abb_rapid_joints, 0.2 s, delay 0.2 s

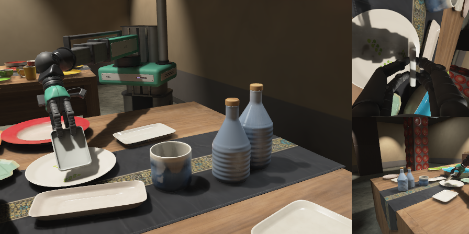R joints -8 115 115 30 -60 -50, 860 224 866, 43 50 -75, 48 57 66, 0, tips 18 -6 145, 18 8 146, -18 7 146, -18 -6 146. Torso joints 720. Camera 1540 805 1173, -90 -32 -30, -33 94 -3
MoveAbsJ [-8.1,115.3,115.3,30.3,-59.9,-49.7], vmax, fine, tool0;
g_MoveTo 0.0;
Set_thumb [18.4,-6.0,145.4];
Set_index [18.4,7.5,145.7];
Set_middle [-18.4,7.1,145.7];
Set_ring [-18.4,-6.4,145.5];
Set_torso [720.2];

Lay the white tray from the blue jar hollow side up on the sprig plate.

MoveAbsJ [-8.0,114.2,114.2,31.3,-59.3,-50.3], vmax, fine, tool0;
Set_thumb [18.4,16.6,131.6];
Set_index [18.4,-25.6,124.0];
Set_middle [-18.4,-25.5,123.9];
Set_ring [-18.4,25.9,124.1];
Set_torso [691.4];
